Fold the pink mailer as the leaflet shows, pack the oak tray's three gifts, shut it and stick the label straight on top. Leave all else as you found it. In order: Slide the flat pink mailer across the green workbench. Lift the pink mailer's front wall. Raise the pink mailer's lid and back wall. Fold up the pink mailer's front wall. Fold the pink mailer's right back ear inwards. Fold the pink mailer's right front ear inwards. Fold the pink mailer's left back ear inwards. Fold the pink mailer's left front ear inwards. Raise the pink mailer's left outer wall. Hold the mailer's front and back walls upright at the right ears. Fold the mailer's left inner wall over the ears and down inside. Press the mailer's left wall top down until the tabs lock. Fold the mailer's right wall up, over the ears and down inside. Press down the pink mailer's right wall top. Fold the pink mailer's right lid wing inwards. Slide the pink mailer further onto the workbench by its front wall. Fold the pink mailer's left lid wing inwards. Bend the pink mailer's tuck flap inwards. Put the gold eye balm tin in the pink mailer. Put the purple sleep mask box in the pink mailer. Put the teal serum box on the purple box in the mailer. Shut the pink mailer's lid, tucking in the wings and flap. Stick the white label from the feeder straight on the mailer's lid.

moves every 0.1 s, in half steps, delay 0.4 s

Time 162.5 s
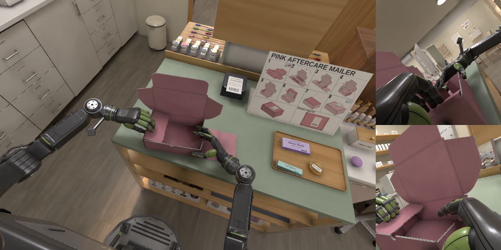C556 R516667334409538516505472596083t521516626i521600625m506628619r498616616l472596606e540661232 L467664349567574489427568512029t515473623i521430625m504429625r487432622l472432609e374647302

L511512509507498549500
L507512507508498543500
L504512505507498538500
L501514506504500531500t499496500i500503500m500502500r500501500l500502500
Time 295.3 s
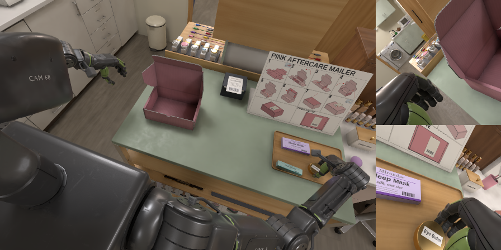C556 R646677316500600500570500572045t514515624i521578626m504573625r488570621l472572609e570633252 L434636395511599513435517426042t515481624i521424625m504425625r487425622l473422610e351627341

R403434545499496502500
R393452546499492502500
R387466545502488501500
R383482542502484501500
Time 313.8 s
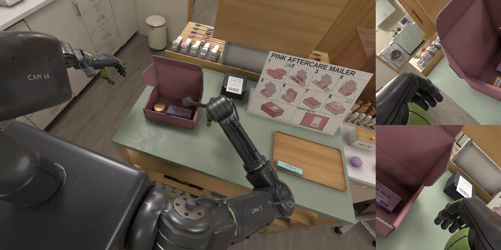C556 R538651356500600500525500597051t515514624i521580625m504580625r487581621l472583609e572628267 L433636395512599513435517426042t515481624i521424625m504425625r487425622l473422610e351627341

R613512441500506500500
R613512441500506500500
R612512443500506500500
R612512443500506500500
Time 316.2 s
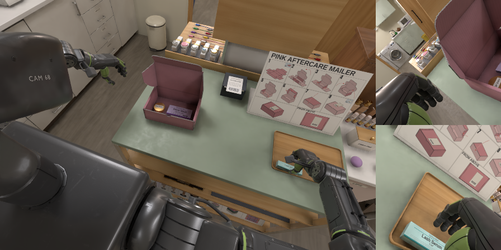C556 R618675318500600500540500592039t515521624i521574625m504575625r487576621l472578609e579600232 L434636395511599513435517426042t515481624i521424625m504425625r487425622l473422610e351627341

R500508500t500505500
hold
Rt500509500i500494500m500494500r500494500l500495500
Rt500514500i500488500m500488500r500488500l500489500
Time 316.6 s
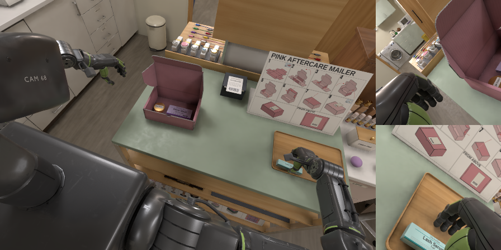C556 R618676321500600500540500592045t515515625i521575625m504575625r487576621l472578609e579603234 L433636394511599513435517426042t515481624i521424625m504425625r487425622l473422610e351627341

Ri500488500m500488500r500488500l500489500
Rt500515499i500489500m500489500r500489500l500489500
Rt500515499i500494500m500495500r500495500l500494500
Rt500506498i500499499m500500499r500494500l500494500
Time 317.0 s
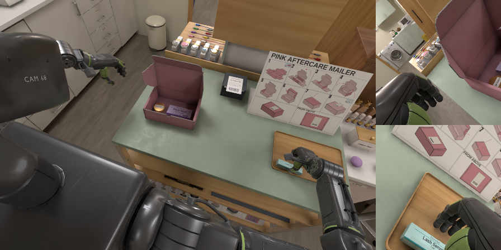C556 R618676321500600500540500591037t515517625i521569626m504569625r487570622l472572609e579603234 L433636394511598513435517426042t515481624i521424625m504425625r487425622l473422610e351627341

Rt501509497i500496498m500498498r500498499
Rt502514496i499492497m500496498r500497499
Rt501516496
Rr500498500
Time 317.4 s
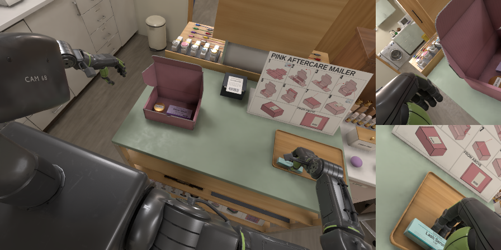C556 R619677321500600500540500592022t515525625i521562626m504562626r487561622l472561610e579604234 L434636395511599513435517426042t515481624i521424625m504425625r487425622l473422610e351627341

Ri500492498
Rt501514497r501497499
hold
hold
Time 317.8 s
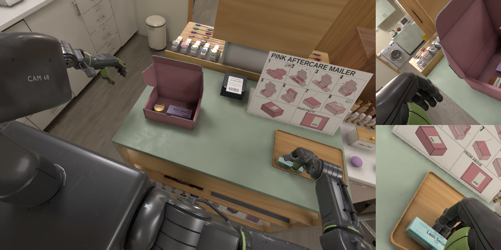C556 R619677321500600500540500592021t515525624i521562626m504561625r487560622l472559609e579603234 L434636395511599513435517426042t515481624i521424625m504425625r487425622l473422610e351627341

R486464503
R471428508
R449410520
R425418529
R410426538
R402434542
R394450544499498502500
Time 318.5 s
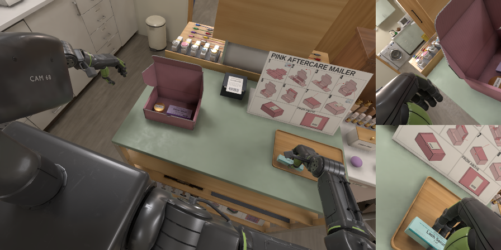C556 R615668322500600500540500591021t515525624i521562626m504561625r488560622l472559609e579596232 L434636395511599513435517426042t515481624i521424625m504425625r487425622l473422610e351627341

R390466547499494502500
R386484549500492500500
R384494550500492500500
R381498550500492500500e492572573
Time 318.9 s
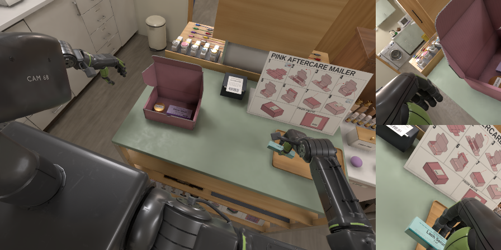C556 R596653331500600500540500591021t515525624i521562626m504561625r488560622l472559609e580598234 L434636395511599513435517426042t515481624i521424625m504425625r487425622l473422610e351627341

R381498550500490500500e487562584
R381498550500490500500
R383498551501490503500
R383498551501492503500
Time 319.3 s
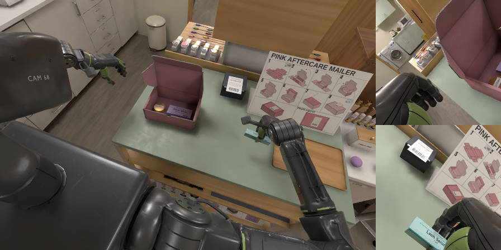C556 R572650342500600500535500594021t515525624i521562626m504561625r488560622l472559609e579613247 L434636395511599513435517426042t515481624i521424625m504425625r487425622l473422610e351627341

R382498549500492500500
R381498546500492500500
R381498546500494500500
R386500549
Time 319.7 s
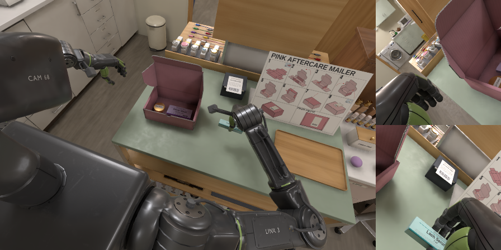C556 R546650353500600500529500596021t515525624i521562626m504561625r488560622l472559609e573625267 L434636395511599513435517426042t515481624i521424625m504425625r487425622l473422610e351627341

R394502556
R411512567
R429522571t499514497i500491497m500497499
R452540564
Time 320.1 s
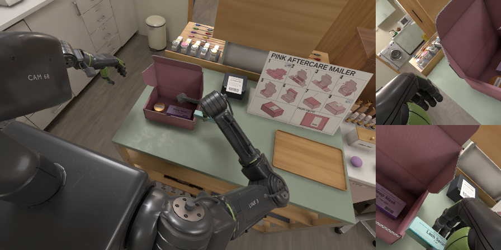C556 R521650364500600500524500597021t515525624i521562626m504561625r488560622l472559609e560632289 L433636395511599513435517426042t515481624i521424625m504425625r487425622l473422610e351627341

R472554551e466510521
R488562530e482514503
R497562512
R501562503
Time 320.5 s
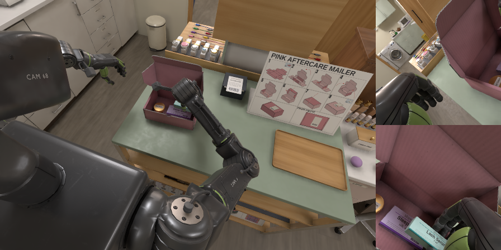C556 R503654379500600499524501597021t515525625i521562625m504561625r488560622l472559609e546634304 L433636395511599513435517426042t515481624i521424625m504425625r487425622l473422610e351627341

R503556499
R504534498
hold
hold
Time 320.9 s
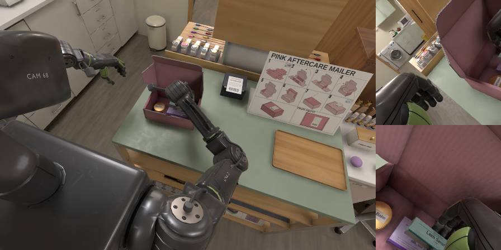C556 R500667385500600499524501597021t515525625i521561625m504561625r488560622l472559609e542638303 L433636395511599513435517426042t515481624i521424625m504425625r487425622l473422610e351627341

Rt500511497i499494498m500498499r500498499
Rt500504500i500498500m500499500r500499500
Rt500499500i500501500m500501500r500501500l500501500
Rt500497500i500503500m500503500r500503500l500504500
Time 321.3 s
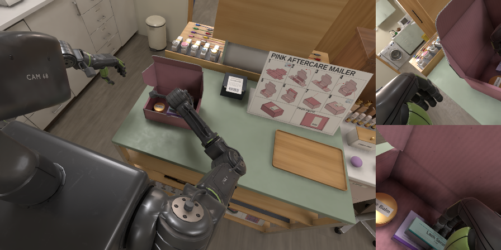C556 R500673385500600500524500597021t515525625i521561625m504561625r488560622l472559609e542639302 L433636395512599513435517426042t515481624i521424625m504425625r487425622l473422610e351627341

Rt500495500i500505500m500506500r500505500l500506500
Rt500496499i500509500m500508500r500510500l501510500
Rt500500499i500506500l501509500
Rt500503500l500507500
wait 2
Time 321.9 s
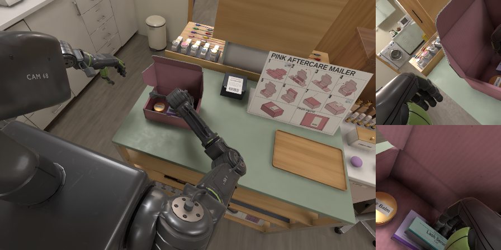C556 R500674385500600500524500597032t515520625i521567626m504567625r488566622l472566610e542639302 L433636395511599513435517426042t515481624i521424625m504425625r487425622l473422610e351627341

hold
hold
R503460492502496501500t500490500i500511500m500512500r500511500l500512500 Lt500512500i500489500m500488500r501488500l500489499
R507422485503492499500t500484500i500516500m500517500r500516500l500514500
R515404469506484499500 L502498497500502500500
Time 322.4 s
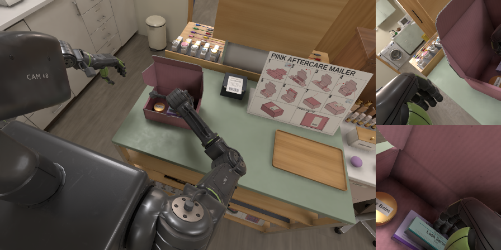C556 R500673385500600500524500597033t515522625i521570626m504570625r488571622l473573610e542639302 L433636395512599513435517426042t515481624i521424625m504425625r487425622l473422610e351627341

R525410452509474501500m500506500 L503498495501504498500
R537420441513460501500l500503500e579470446 L506494490502514497500
R547432437515450502500i500501500r500501500 L512492484504526493500
R554446449517444506500 L517492480507538488500
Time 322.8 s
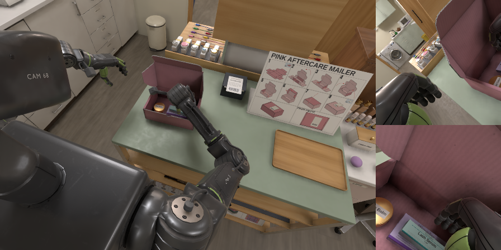C556 R501661382501600502518498598061t515509625i521585626m504585625r488585622l472586610e546636302 L433636395512599513435517426063t515492624i521414625m504414625r488414622l473412609e351627341

R557458462518440509500 L520492475507550485500
R559464471517438511500 L523490474508556484500
R562468477517440511500 L525490476509558482500
R562468480519440512500 L526490478508556479500
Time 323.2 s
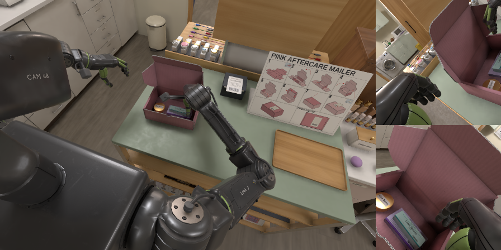C556 R510646371496599513484487598065t515506625i521587626m504587625r488587622l472589609e563629287 L436635392519597513423523440065t515493624i521414625m504413625r488413622l473411609e348627339

R563468483519440512500 L524490484506550475500
R561470486519444514500 L522490502500534467500
R555472492519450519500 L523492519492516460500
R541476507517464530500 L524492537485500453500
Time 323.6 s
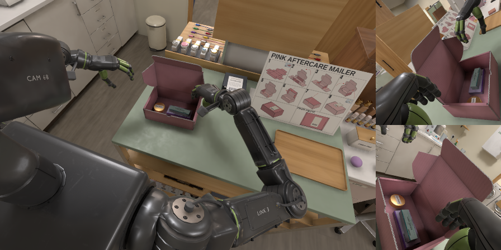C556 R522639366481596520445473579065t515506625i521587626m504587625r488587622l472589609e573623272 L442633387536593507410537477065t515493624i521414625m504413625r488413622l473411609e349629338

R530480524515482540500 L527492548482488446500
R517488541511498550500 L528492553479484444500
R506492554507510556500 L531490552477484443500
R499492561505516560500 L532488551477484443500
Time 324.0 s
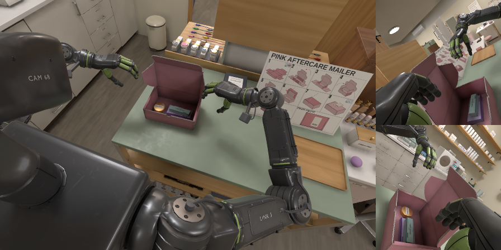C556 R532633365459588523427454550065t515506625i521587626m504587625r488587622l472589609e572624274 L448631390562578496422561488065t515493624i521414625m504413625r488413622l473411609e358638338

R497490562505518563500 L532488546478484448500
R494488562505516563500 L521492527487490468500
R493488557506516558500 L507496507
R492492535504510535500
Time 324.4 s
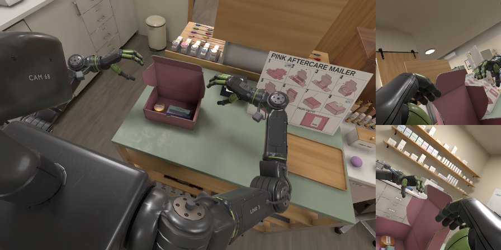C556 R534630377429564531454426549065t515506625i521587626m504587625r488587622l472589609e564633282 L456627402589545494456584468065t515493624i521414625m504413625r488413622l473411609e374651335

R495496511
hold
hold
R479504508500502500500 L524504499
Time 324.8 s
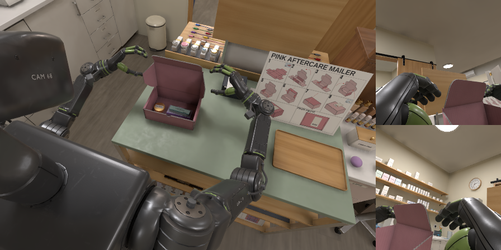C556 R532627389414531540491413549065t515506625i521587626m504587625r488587622l472589609e552641290 L459626406595531496470587461065t515493624i521414625m504413625r488413622l473411609e381654334

R456510517 L545510500501502498500
R449512517501502498500 L552512497
R456512513503502499500e484508507 L542512493
R466514505506500499500t500501500e485508505 L531514489504500500500
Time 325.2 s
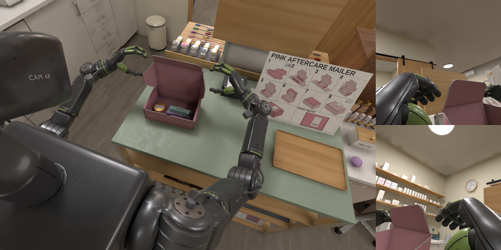C556 R530627390414531541492413548065t515506625i521587626m504587625r488587622l472589609e551641290 L460627406595532496469587461065t515493624i521414625m504413625r488413622l473411609e382654334

R476516497507500497500t501503500i500499500m500499500 L518518486507500500500
R483518489511500497500t501507500i500496500m500498500 L509520482513500499500
R488518481518500497500t501508500i500495500m500497500r500494500l500494500 L501520477519500496500
R490518475525500494500t500506500m500497500r500493500l500493500 L498518470525500494500
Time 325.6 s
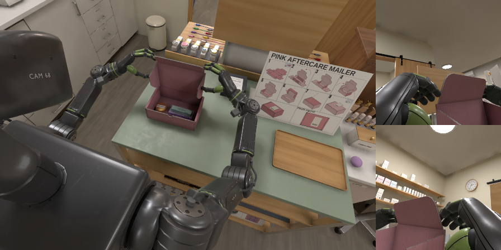C556 R521630393415531542492412547065t515506625i521587626m504587625r488587622l472589609e548644292 L469630406595531496470588463065t514493624i521413625m504413625r488413622l473411609e389656334

R490516470529500492500t499502500i500495500m500497500r500493500l500494500 L496516469528500494500i501503500
R491514469530500490500t499499500i500496500 L497514467529502495500i501504500
R493514470529500492500t498498500 L496514469528502494500i501503501
R496508481519500496500i500497500m500501500 L498508480518500497500i501503501
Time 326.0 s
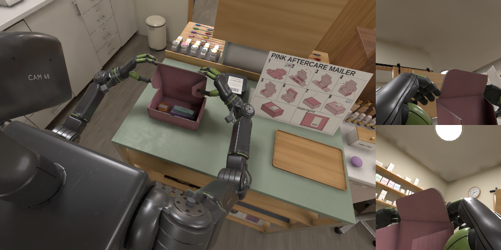C556 R519634390416528546489407536058t516512625i521586625m504584625r488582622l473583610e544647290 L469633401596528500473593474066t514493624i520411625m504413625r488413622l473411609e392659330

Rt498498500 L499504490507500500500
hold
Li501505500
R497500498
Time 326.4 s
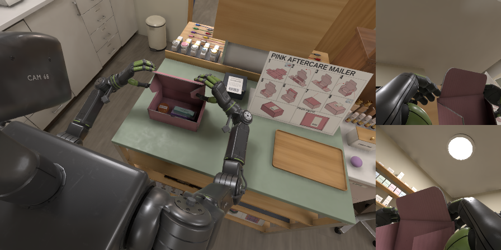C556 R518636385417523552485403518059t516511625i520588625m504582625r488579622l473581610e541651288 L468636396597523505478597491066t515493624i521411625m504413625r488413622l473411609e394661326

L503492495499504502500
Ri501496500 L505482492499506502500i501506500
L512478489502506501500
L522482488502506501500e503494511
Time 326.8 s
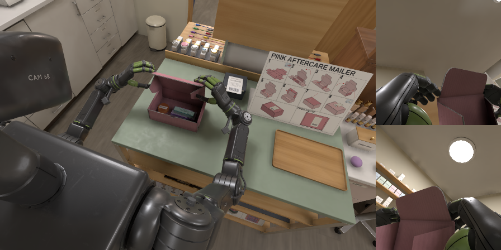C556 R518636384417522551485403518061t516509625i520588625m504583625r488579622l473581610e541651288 L468636396597522505478597492066t515493624i521412625m504413625r488413622l473411609e394661326

Rt499500500 L528492489i500497501e506496509
L528500489i500496501
L524510492503500499500i500494500
L518518495504500500500t501500501i501495500e508498503
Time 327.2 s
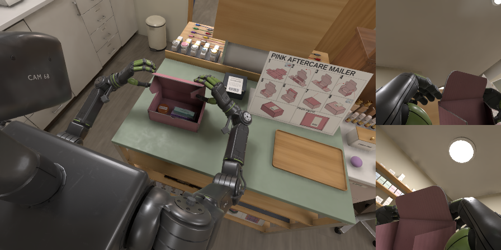C556 R518636384417522551485403518061t515509625i521588625m504583625r488579622l473581610e541651288 L470633395597523501478597492062t514494624i521419625m504413625r488413622l473411609e394661327

L511516497t502500501i501495500e501496506
L507508497t501500500i501496500e500496504
L505502496i501498500e502498504
Le502498504
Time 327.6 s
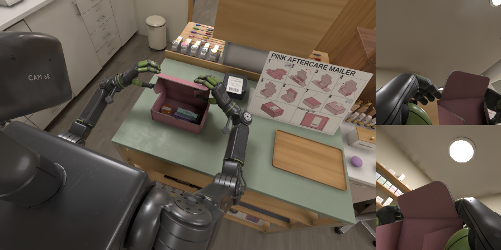C556 R518636384417523551484403518061t515508625i521585625m504583625r488579622l473581610e541651288 L474635394598522501478597494064t514493624i520415625m504413625r488413622l473411609e396661327

Li502499500
Li502500500
hold
R503496495497504501500 L503490502495502504500
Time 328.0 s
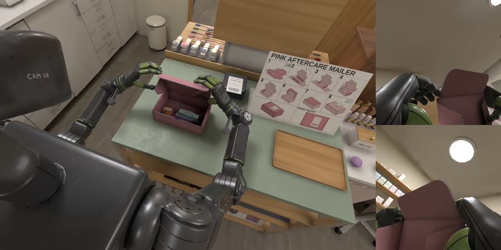C556 R518636384417523551484403518061t515508625i521585625m504583625r488579622l473581610e541650288 L475636394598522502478597494066t515493624i521412625m504413625r488413622l473411609e396660328

R515486488489510503500 L504474512485506505500i501501500
R524482484488512504500 L502462520479506508500
R528482482490510505500 L497460524476506508500i499501500
R526486485493508503500e520498475 L498472515481504507500
R525490490496504502500 L501486506
R525494490497502501500 L509494496
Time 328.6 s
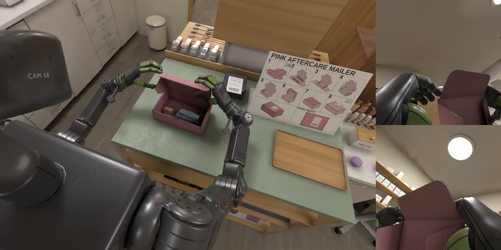C556 R520635383419525553486404524061t515508625i521585625m504583625r488579622l473581610e543652283 L476633396597524497476596487065t515493624i522413625m504413625r488413622l473411609e395658331

R527496491 L520496491
R520496491500500500500 L526498488
L530498486
L524498489
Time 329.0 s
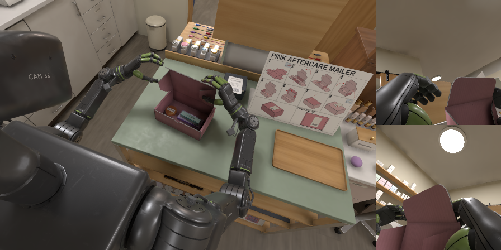C556 R525633381421526555490405529061t516508625i521585625m504583625r488579622l473581610e547651279 L476628399596528492471593478065t515493624i521413625m504413625r488413622l473411609e393656335

R498498499
hold
R497498498500500500500
hold
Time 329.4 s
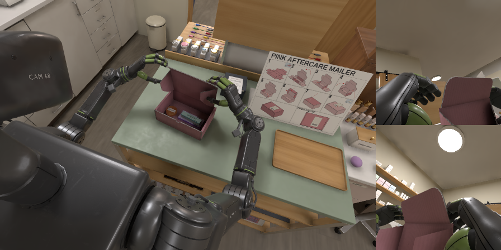C556 R529633380421526555490405530061t516508625i521585625m504583625r488579622l473581610e548651278 L482628397596528492471593478065t515494624i521413625m504413625r488413622l473411609e396657334

hold
hold
hold
R493498500
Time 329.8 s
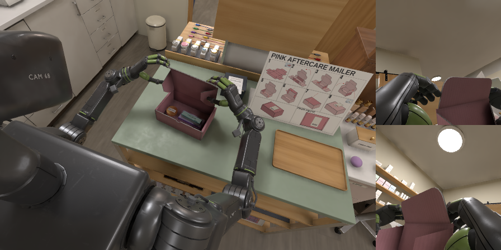C556 R529633380421526555490405530062t515508625i521585625m504583625r488579622l473581610e548651278 L482628397596528492471593478065t515494624i521413625m504413625r488413622l473411609e396657334

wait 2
Lt500499500
hold
Rt500501500 L499498497500502500500t500504500i500495500m500495500r500495500l500496499
R499494497506502499500t500498500i500502501m500504500r500504500l500504499 L502496501500504500500t500514500i500486500m500486500r500487500l499488496
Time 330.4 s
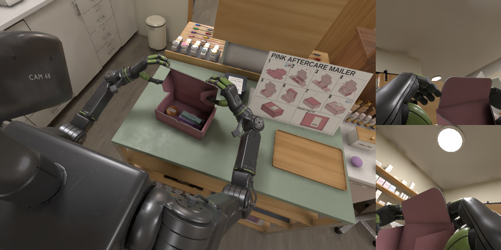C556 R528633380421526555490405530061t515508625i521585625m504583625r488579622l473581610e548651278 L482628397596528492471593478065t515493624i521413625m504413625r488413622l473411609e396657334

R500490496509506496500t500491500i500509501m500511500r500514501l500510498 L505496503500506500500t500514500i500485500m500487500r500488500
R502488494510508495500t499487500i500511501m500516500r500520500l500517496 L504494505500506500500t500510499r500492499
R503488495511508493500t499488500i500509500m500513500r500517499 L504494505500508500500i500499500
R503488495513508494500t499492499i500509499 L505496503500508500500t500501500
R502490497512506496500t498495499i500507498l500503498 L505496503500506500500t500499500
R500490496512506496500i500505499 L506496506497506501500t501498501
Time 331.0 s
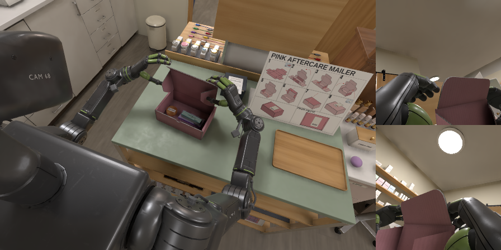C556 R529632380423525558489404527075t516501625i521592626m504591625r488589623l473589608e547652277 L483628397595528489470593479093t515507624i521398625m504400625r488401622l472400605e398655336

R500488496512508496500t498500500 L506494506497508501500
R499490497510506495500 L502494504500506500500
R498490499510504495500t498500500i500498501r500498500l499502499 L498496503500504500500
R491490506508500498500t499506502i500494502m500498500r500500501l499503498 L490496505500500500500
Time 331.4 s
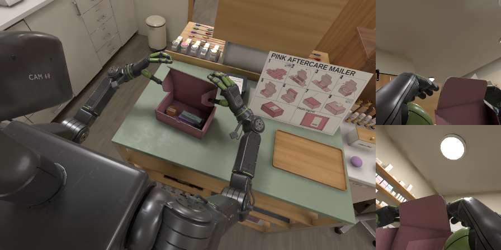C556 R530630379427523564487403519096t516489624i521603625m504601625r487602621l473599605e546653277 L484628398595528484469593480095t515509624i521399626m504399625r488399621l472400605e400653340

R483494515506496499500t500509502i500493502r500495500l499499501 L482498505500496500500t500498500
R479496522503492499500t500510503i500494502m500498500 L475498506500492500500
R476496523501492498500t500511503i500493501m500496500r500494500l500498501 L471498508500492500500e477504495
R475496524500492500500r500496500l500498501 L469496509500490500500e475504494
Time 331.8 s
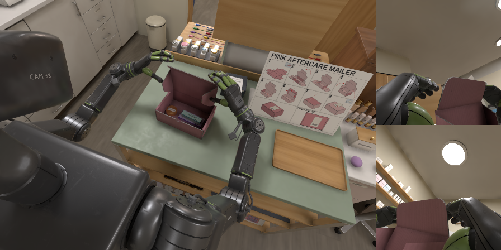C556 R530628379430520569484402513096t515488623i521604625m504601625r487601621l473597606e545653277 L485627400594528480468593481094t515508624i521399626m504399625r488399621l472400605e401651342

R475498524500490500500t499504501i501498499 L470496507500490500500e479506492
R478498524500490500500t499500500i501501499 L471498505501490498500e483506489
R479498522500492500500t499498499r500499500l500499500 L473498505501492498500t500499501
R486498515t500497499i500501500r500498500l500499501 L482498503
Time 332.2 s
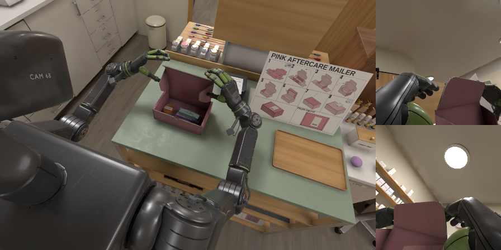C556 R526628384427520565483402511085t516496625i520595627m504597625r488595622l472596607e543651284 L480627402595529485469593479093t515507624i521399626m504399625r488399621l472400605e396652340

Ri500501500 L493498500500498500500
Rl500499501
Rt500499500
Rt500499500
